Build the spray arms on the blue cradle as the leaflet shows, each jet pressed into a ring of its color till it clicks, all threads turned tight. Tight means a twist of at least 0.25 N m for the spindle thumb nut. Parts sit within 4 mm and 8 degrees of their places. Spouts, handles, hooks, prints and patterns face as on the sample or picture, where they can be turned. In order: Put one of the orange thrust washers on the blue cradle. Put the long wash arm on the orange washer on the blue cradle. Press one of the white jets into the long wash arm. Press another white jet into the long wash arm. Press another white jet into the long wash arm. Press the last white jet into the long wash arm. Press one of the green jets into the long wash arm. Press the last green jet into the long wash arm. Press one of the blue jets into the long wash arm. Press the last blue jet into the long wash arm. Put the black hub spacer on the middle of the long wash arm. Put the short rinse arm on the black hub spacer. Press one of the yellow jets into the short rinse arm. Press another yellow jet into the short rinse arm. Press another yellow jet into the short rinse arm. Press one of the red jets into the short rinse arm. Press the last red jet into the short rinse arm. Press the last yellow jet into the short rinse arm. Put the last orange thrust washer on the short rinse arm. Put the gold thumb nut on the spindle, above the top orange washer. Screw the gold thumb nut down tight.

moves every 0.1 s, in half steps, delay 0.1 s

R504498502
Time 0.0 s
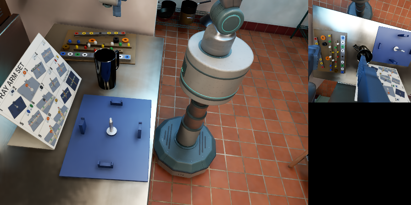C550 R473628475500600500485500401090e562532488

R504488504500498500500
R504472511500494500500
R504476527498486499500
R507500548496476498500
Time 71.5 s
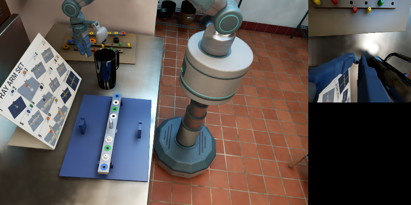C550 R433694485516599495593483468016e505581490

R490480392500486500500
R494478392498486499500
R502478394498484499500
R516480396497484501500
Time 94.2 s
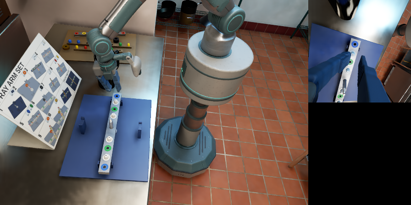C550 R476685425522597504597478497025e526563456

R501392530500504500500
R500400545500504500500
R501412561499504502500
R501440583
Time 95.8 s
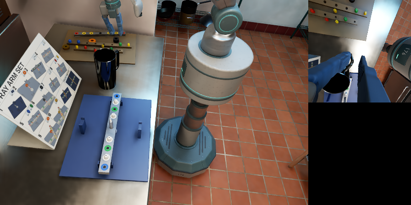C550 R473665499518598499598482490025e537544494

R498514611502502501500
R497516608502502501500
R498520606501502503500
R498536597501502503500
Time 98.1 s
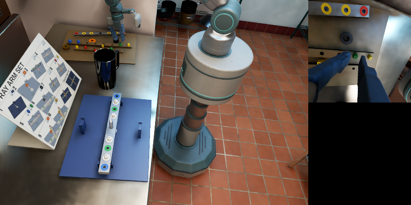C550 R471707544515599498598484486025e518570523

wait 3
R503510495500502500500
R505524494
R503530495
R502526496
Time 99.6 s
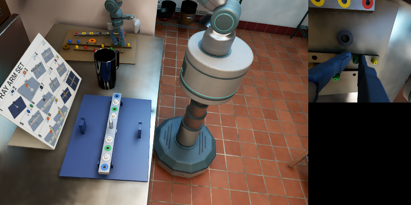C550 R471715543516599498598484485018e514575524

hold
hold
R501476498500500500495
R502454496
R503426495
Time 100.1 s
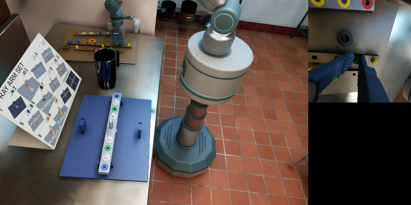C550 R471714543516599497598484485016e515574524

R504408493
R505394485
R510392476
R513396462
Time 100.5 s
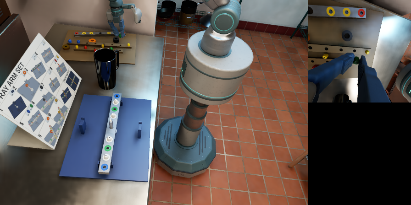C550 R471696542515599498598485485016e522563520

R517404448500498500500
R522418430
R528434418
R532454406499498497500
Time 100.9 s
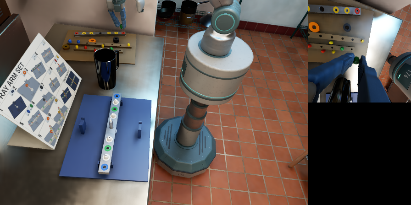C550 R474676532515599498598485486016e533549511

R532472400
R533488394
R533498394
R533502394
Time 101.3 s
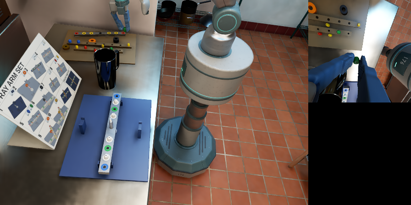C550 R480670514516599499598484487016e541542501

R532504393
R527504393497498501500
R524502391
R519502391498496499500
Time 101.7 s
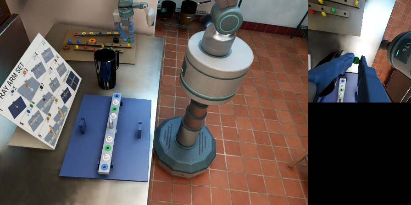C550 R487671491516599499598484487016e545540491

R516504392498496499500
R512504392497494501500
R508502390497490501500
R504502390498490499500
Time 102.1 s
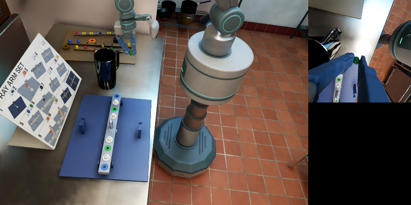C550 R491672465516599499598484491016e546540481

R498502389498490499500
R493502389497490501500
R492500391497492501500
R489502394497494501500
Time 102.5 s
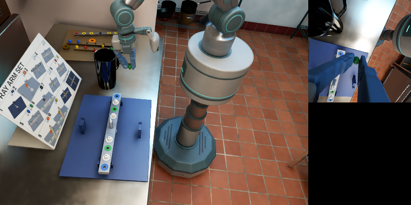C550 R490672442516599501599484498016e544543469

R484502394
R482502393
R482502393
R480504394
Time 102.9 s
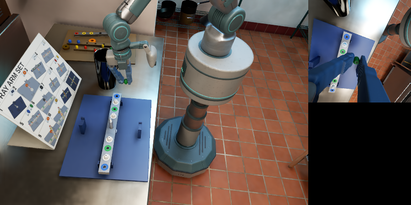C550 R487673419516599501599484501016e541550458

R478504393497502501500
R475504393
R474506395499502502500
R475514398499502502500
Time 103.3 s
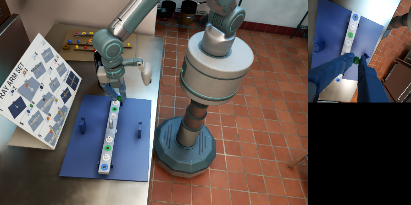C550 R483674399516599500599484500016e536560445

R477524399497502501500
R476540405497502501500
R478556415497504501500
R484574434
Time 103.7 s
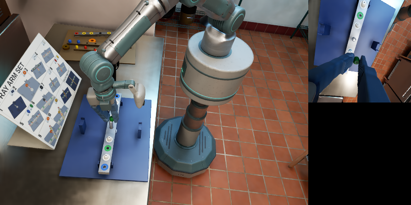C550 R477679374516599500599484499016e531576433

R489582454
R494576477
R498564490499502502500
R503544499
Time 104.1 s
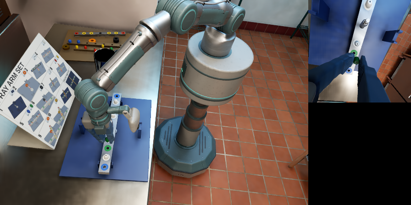C550 R475696363516599500599484498016e527594425

R504530502
R503512504
hold
hold
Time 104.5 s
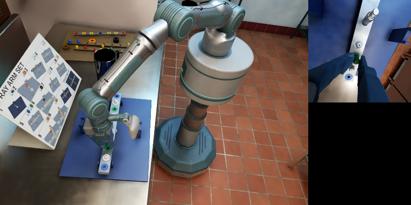C550 R475703362516599500599484497016e526599424

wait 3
R503498504
R504498506
hold
hold
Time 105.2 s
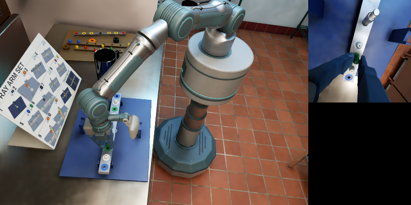C550 R474703363516599500599484497016e526599424

hold
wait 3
R503500499497500496500
R502504496496500494500
R501508498498500495500
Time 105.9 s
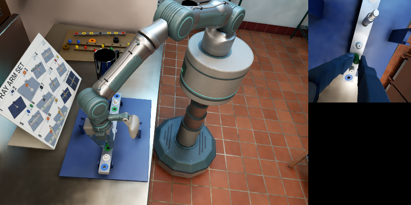C550 R475703363517599499599483497016e526599424

R500508500501500498490
R504508502
R504506502
hold
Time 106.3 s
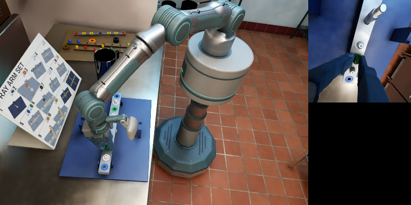C550 R474706362519598499598481497016e525603423

hold
hold
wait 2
R503502504
R503508504
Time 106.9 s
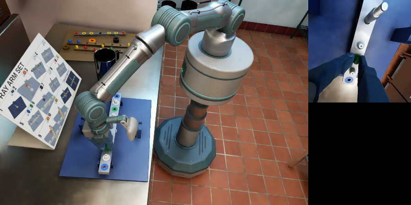C550 R474706362519598499598481497016e525604423

R504514502
R504516502
R505522503
R506528501
